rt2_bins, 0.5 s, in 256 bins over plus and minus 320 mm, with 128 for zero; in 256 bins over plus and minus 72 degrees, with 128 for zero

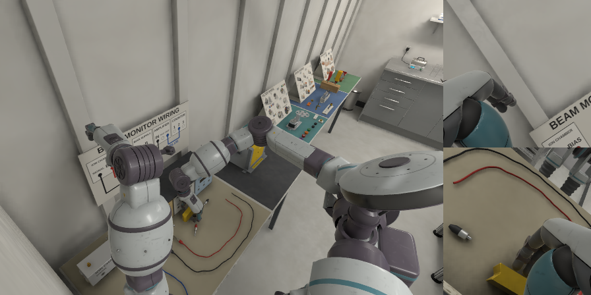R 661 -116 39, 33 -2 -95, -94 7 -33, 45, tips 21 25 153, 29 90 154, 6 91 154. L 766 164 610, 51 -16 -85, -81 25 -53, 119, tips 21 14 152, 30 -130 154, 6 -130 154. Base. Camera 269 527 1113, 28 -72 -64, -90 -43 9

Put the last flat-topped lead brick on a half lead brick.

0 128 128 128 128 128 128 185 128 131 128 128 125 128 128 124 128 128 128 128 128 128 128 0 128 128 128 128 128 128 128 128 128 128 128 128
